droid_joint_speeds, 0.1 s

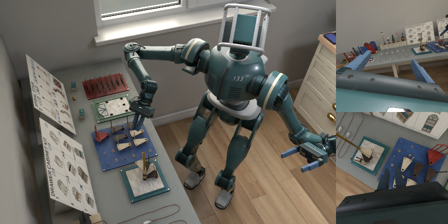R joints 76 67 -75 126 -121 74 56, 479 -252 166, 56 5 -83, 9 -100 -1, 15. L joints -17 29 69 122 112 -79 115, 319 435 287, 86 -51 -7, -49 -77 -41, 110. Torso joints 372. Base. Camera 1294 454 1411, -58 -38 -73, -58 82 4

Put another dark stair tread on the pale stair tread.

[-0.23, 0.96, 0.06, 0.29, 0.24, -0.61, -0.56, 0.86, 0.00, 0.00, 0.01, 0.01, 0.00, 0.00, 0.00, 0.00, 0.000, 0.000, 0.000, 0.00]
